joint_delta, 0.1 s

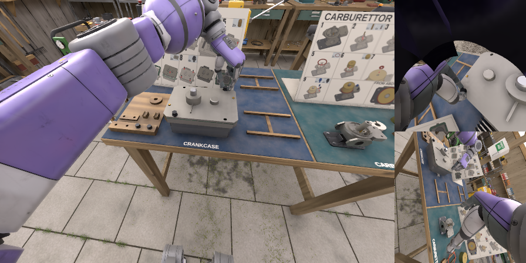R joints 80 138 -32 129 -47 46 137, 348 -386 242, 27 -32 -91, 76 65 0, 96, tips 15 -12 123, 21 106 124, 4 106 125, -13 107 122. L joints 124 0 -74 27 116 -96 -84, 599 -35 105, -2 -4 -100, 43 90 -4, 4, tips 16 -33 124, 16 -59 126, 7 -45 63, -10 -43 56. Torso joints 343. Base. Camera 186 9 354, 63 8 -77, 13 -99 0

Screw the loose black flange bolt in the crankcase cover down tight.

Rt500500500 L481573506647489581639502t500502500i500498500m500500500r500500500 B500500500
